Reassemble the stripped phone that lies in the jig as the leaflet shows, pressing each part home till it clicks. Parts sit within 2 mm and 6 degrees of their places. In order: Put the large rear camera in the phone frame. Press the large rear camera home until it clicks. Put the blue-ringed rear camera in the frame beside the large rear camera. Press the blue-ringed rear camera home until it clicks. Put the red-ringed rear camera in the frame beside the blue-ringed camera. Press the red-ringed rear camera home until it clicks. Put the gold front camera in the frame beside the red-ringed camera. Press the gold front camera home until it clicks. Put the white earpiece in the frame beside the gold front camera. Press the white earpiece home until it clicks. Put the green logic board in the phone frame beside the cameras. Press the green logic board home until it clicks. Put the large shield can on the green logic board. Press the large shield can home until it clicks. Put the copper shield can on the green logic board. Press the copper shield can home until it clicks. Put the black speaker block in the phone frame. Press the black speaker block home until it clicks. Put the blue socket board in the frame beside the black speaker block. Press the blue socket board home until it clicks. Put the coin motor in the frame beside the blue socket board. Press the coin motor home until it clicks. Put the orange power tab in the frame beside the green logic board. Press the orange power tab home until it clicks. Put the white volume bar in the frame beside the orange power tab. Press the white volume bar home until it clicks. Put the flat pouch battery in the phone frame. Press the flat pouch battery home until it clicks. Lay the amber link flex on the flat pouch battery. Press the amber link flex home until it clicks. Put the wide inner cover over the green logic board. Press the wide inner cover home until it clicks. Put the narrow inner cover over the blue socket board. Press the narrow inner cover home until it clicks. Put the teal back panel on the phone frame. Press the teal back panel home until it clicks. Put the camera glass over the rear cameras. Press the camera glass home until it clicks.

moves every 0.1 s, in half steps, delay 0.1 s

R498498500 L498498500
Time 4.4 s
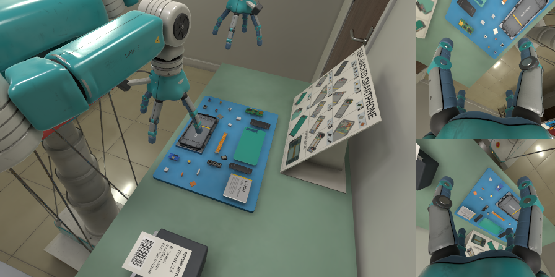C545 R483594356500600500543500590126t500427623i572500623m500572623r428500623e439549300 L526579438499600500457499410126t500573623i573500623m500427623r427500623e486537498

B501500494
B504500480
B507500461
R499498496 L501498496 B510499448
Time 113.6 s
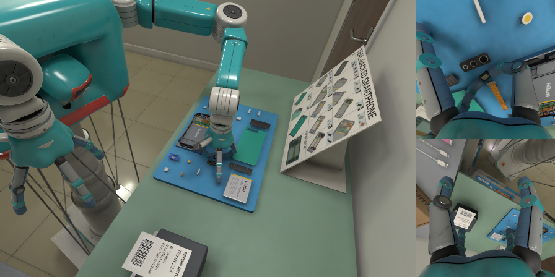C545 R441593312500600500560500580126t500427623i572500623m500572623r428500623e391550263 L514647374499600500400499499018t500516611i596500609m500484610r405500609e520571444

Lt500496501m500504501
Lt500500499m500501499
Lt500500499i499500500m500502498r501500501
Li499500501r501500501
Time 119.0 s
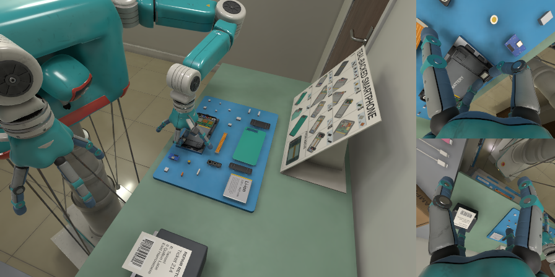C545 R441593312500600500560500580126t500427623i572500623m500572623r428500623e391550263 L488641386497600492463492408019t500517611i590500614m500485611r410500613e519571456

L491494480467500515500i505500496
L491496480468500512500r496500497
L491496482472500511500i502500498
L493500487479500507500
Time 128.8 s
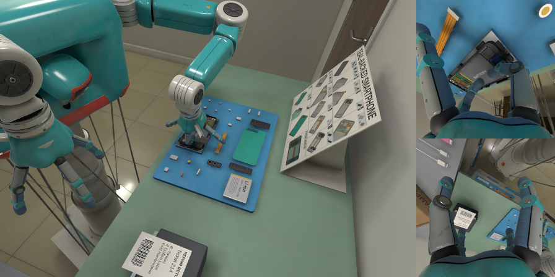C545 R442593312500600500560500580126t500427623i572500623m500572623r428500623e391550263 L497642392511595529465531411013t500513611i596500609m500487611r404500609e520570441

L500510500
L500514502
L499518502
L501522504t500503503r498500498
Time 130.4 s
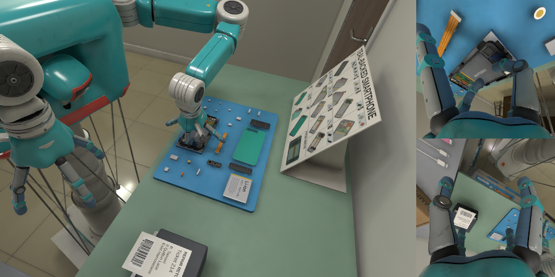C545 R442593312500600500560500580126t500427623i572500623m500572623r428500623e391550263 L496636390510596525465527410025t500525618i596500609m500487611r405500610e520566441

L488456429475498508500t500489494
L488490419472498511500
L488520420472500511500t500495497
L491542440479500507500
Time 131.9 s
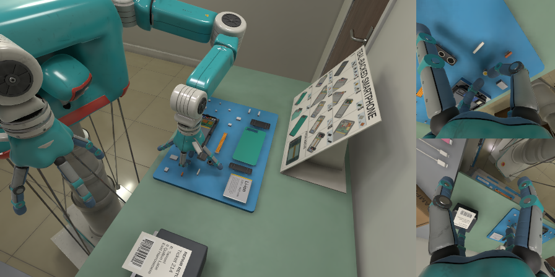C545 R441593312500600500560500580126t500427623i572500623m500572623r428500623e391550263 L493643367500600500465500406013t500513611i596500609m500487611r405500610e518574434

L500506502498500500500
L498508500
L498506500
L498504500
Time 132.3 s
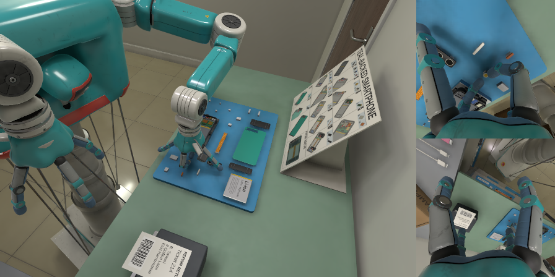C545 R441593312500600500560500580126t500427623i572500623m500572623r428500623e391550263 L493645367500600499465499406013t500513611i596500609m500487611r405500610e518576435

L498502500
hold
hold
Lt500496500m500504500r499500499
Lt500495500m500505500
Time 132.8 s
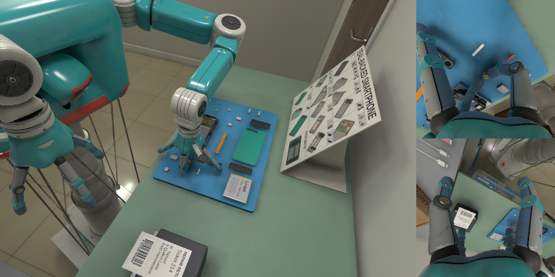C545 R441593312500600500560500580126t500427623i572500623m500572623r428500623e391550263 L493646367500600499465499406013t500513611i596500609m500487611r405500610e518576434

Lt500495500m500505500
Lt500495500m500505500
L500498502t500499499m500502498
L500500502i499500501m500503497r500500499
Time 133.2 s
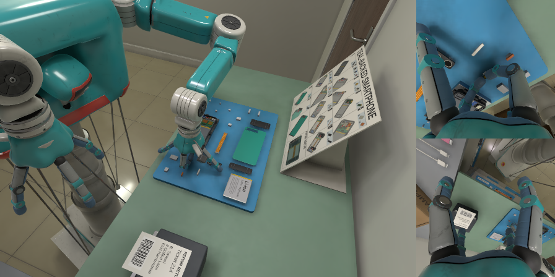C545 R441593312500600500560500580126t500427623i572500623m500572623r428500623e391550263 L493645367500600499465499406004t500508612i596500609m500490613r405500610e518576435

Li498500502r501500501
Li497500502
Lm500502499
hold
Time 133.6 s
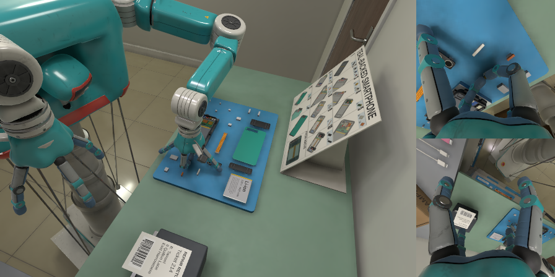C545 R441593312500600500560500580126t500427623i572500623m500572623r428500623e391550263 L493646367500600499465499406004t500509611i593500611m500491611r407500611e518576435

Li497500502
L499496502
L499482504
L503470512
L514468531
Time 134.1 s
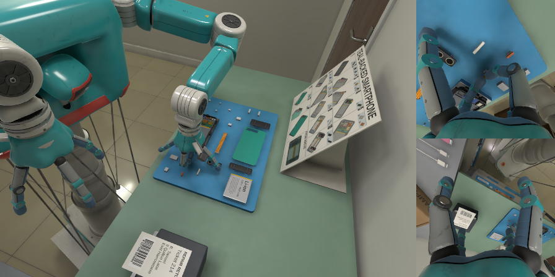C545 R441593312500600500560500580126t500427623i572500623m500572623r428500623e391550263 L494642369500600499465499406004t500509611i590500613m500491611r407500611e519574436

L521474550
L524486560
L523498556502500500500
L517506541
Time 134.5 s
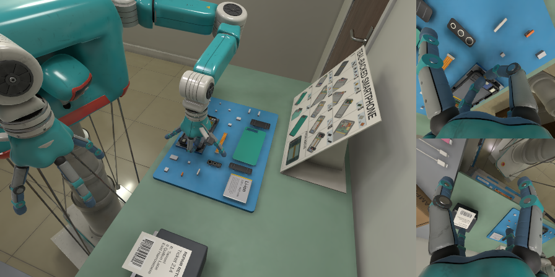C545 R441593313500600500560500580126t500427623i572500623m500572623r428500623e391550263 L499640380500600499465499406004t500509611i590500613m500491611r407500611e520570448

L510512524
L503508512
hold
hold
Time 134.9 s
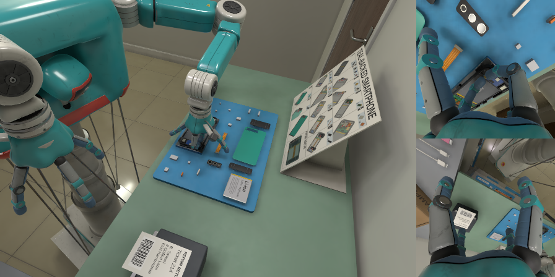C545 R441593312500600500560500580126t500427623i572500623m500572623r428500623e391550263 L500642383500600500465500406004t500509611i590500613m500491611r407500611e519571451

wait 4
L500500500
L500504500
L500506500
L500504500
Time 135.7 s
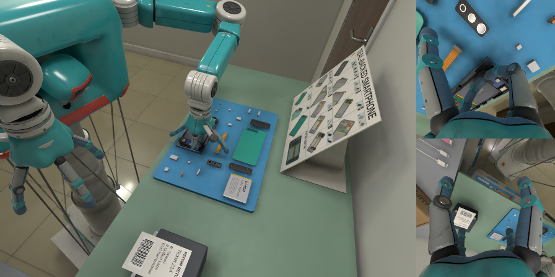C545 R441593312500600500560500580126t500427623i572500623m500572623r428500623e391550263 L500643383500600500465500406004t500509611i590500613m500491611r407500611e519572451

L500502502
L499500502m500501499r501500500
Lm500501500r501500500
Lt500501500m500499500r499500500
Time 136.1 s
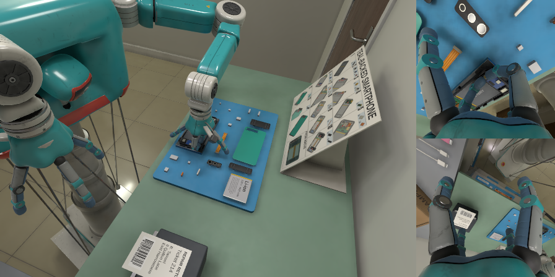C545 R441593312500600500560500580126t500427623i572500623m500572623r428500623e391550263 L500643383500600500465500406004t500509611i590500613m500491611r408500612e519572451

Lt500503500m500498500r501500501
Lt500504501m500496500
Lt500504501m500497500
Lr500500501
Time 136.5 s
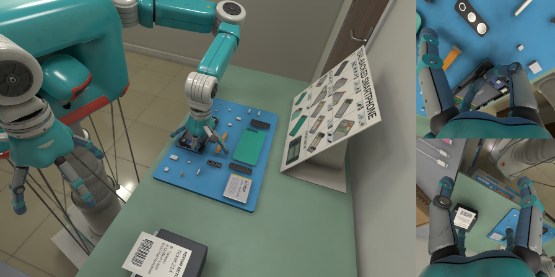C545 R441593312500600500560500580126t500427623i572500623m500572623r428500623e391550263 L500643383500600500465500406009t500511610i590500613m500488611r409500613e519572451

Lt500503501r499500500
Lt500503502r498500499
Lt500503502
Lt500503502
hold
Lt500504503
L500496500
L500486502504500499500
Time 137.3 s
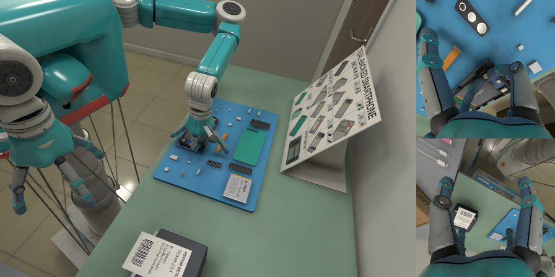C545 R441593313500600500560500580126t500427623i572500623m500572623r428500623e391550263 L500643383500600500465500406012t500513611i590500613m500487611r408500612e519572451

L501478506509500496500e503480487
L503478514516500490500t500501500i502500499r498500498
L505484521523500486500t500498499i504500497r497500497
L506492525527500485500i504500497
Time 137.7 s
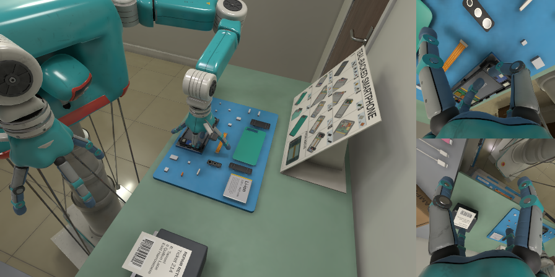C545 R441593312500600500560500580126t500427623i572500623m500572623r428500623e391550263 L501640386506599511465513407014t500515612i592500612m500487611r409500613e520568447

L506500523525500485500i504500497r494500495
L504506517520500489500
L503510512513500493500r497500497
L500510508507500496500r498500498
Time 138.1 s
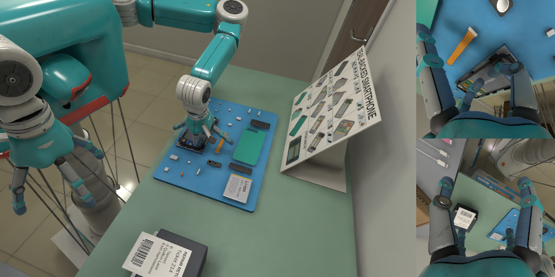C545 R441593312500600500560500580126t500427623i572500623m500572623r428500623e391550263 L503641390515596526467529410013t500513612i596500609m500487611r405500609e520568442

L499508504
L498508500
L498510500
L499514502
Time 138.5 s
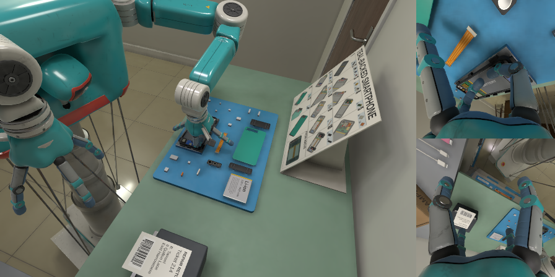C545 R441593312500600500560500580126t500427623i572500623m500572623r428500623e391550263 L503643390515595526467530410010t500511609i596500609m500487611r404500608e520569441

L499516504
L500516506t500504502
L500516506t500505504
Lt500506505
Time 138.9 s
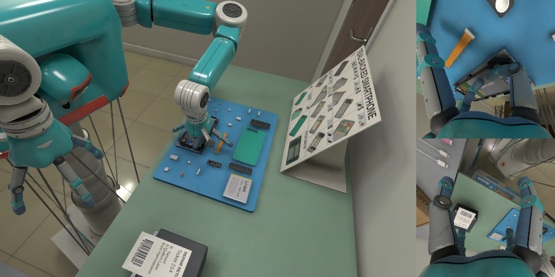C545 R441593312500600500560500580126t500427623i572500623m500572623r428500623e391550263 L503643390515596525467529410009t500509608i596500609m500487611r404500608e520570441

Lt500507506
Lt500508506
Lt500509506
L500512508t500510507
L500500508t500511507
L499484502
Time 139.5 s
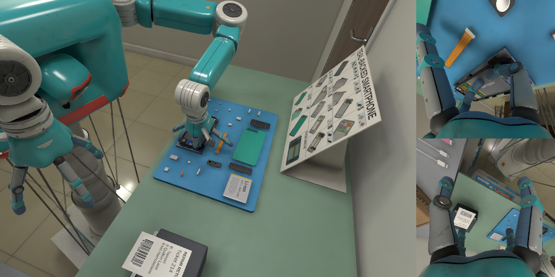C545 R441593313500600500560500580126t500427623i572500623m500572623r428500623e391550263 L503643390515595526467529410012t500513611i596500609m500487611r404500608e520569442

L492468485499500502500t500508505
L485454467493500504500t500501501
L476460446489500505500t500495497
L470472429485500508500t500494496
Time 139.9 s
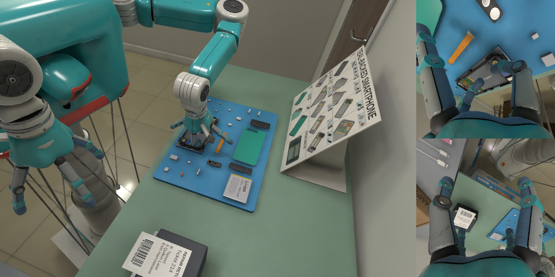C545 R441593313500600500560500580126t500427623i572500623m500572623r428500623e391550263 L499635382512597520466523409016t500517613i596500609m500487611r404500608e520567438

L467486420482500511500t500495497
L467496420480500511500
L468508423480500511500
L470516429482500509500t500501500m500499500
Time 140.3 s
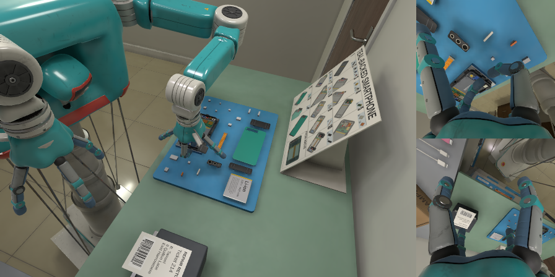C545 R441593312500600500560500580126t500427623i572500623m500572623r428500623e391550263 L493635366504600508465509407013t500513611i596500609m500487611r404500608e518570428

L475526442485500508500t500501500
L483530459489500505500
L490530478
L494522491496500501500
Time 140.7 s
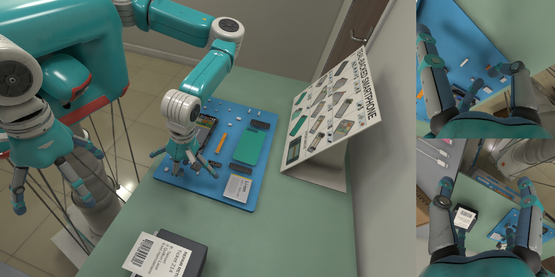C545 R442593312500600500560500580126t500427623i572500623m500572623r428500623e391550263 L489641356500600500465500406014t500514611i596500609m500486611r404500608e516576423

L498512499
hold
hold
hold
hold
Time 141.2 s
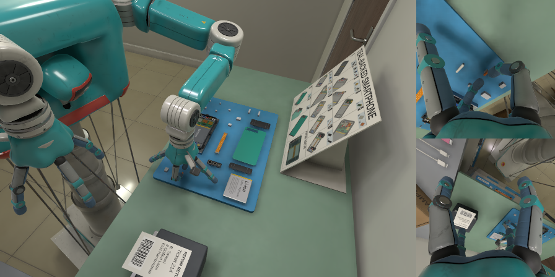C545 R442593312500600500560500580126t500427623i572500623m500572623r428500623e391550263 L489643356500600499465499406014t500514611i596500609m500486611r404500608e515577423

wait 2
L498502500
L496506501
L496508501
L498506500
hold
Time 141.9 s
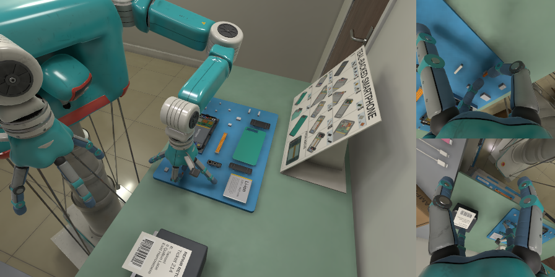C545 R441593312500600500560500580126t500427623i572500623m500572623r428500623e391550263 L489645356500600499465499406014t500514611i596500609m500486611r404500608e515578423

L498502500
hold
hold
Lt500495500m500504500
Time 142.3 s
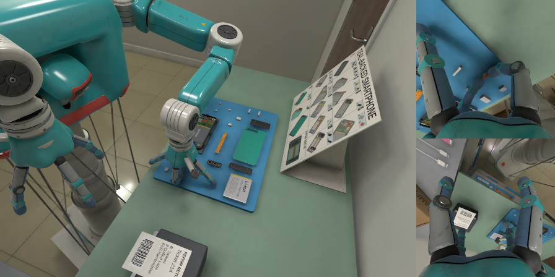C545 R441593312500600500560500580126t500427623i572500623m500572623r428500623e391550263 L489646355500600499465499406014t500514611i596500609m500486611r404500608e515578423

Lm500505500
Lt500495500m500505500
Lt500499499m500501499
Lt500499498i499500501m500502497r502500502
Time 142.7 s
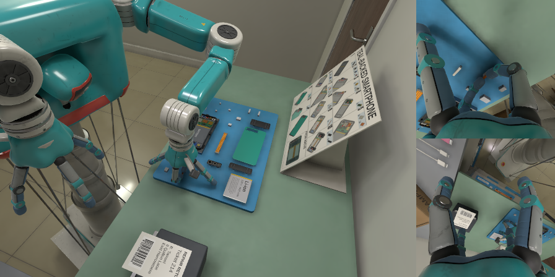C545 R441593312500600500560500580126t500427623i572500623m500572623r428500623e391550263 L488645355500600499465499406008t500510612i596500609m500489612r404500608e515578423

Li498500502r504500503
Lt500498499m500503499
Li498500502r503500503
Lr502500502
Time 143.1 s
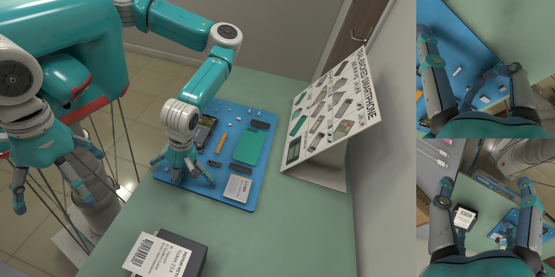C545 R441593312500600500560500580126t500427623i572500623m500572623r428500623e391550263 L488646355500600499465499406007t500510611i594500610m500489611r408500611e515578423

L499496502
L500482506
L502468514
L504464538
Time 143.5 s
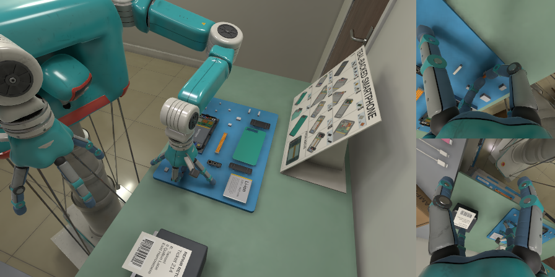C545 R442593312500600500560500580126t500427623i572500623m500572623r428500623e391550263 L489643356500600499465499406007t500510611i593500611m500489612r409500613e516576424

L502470564
L503478584e519472576
L504484598e514476587
L505488602e508484595
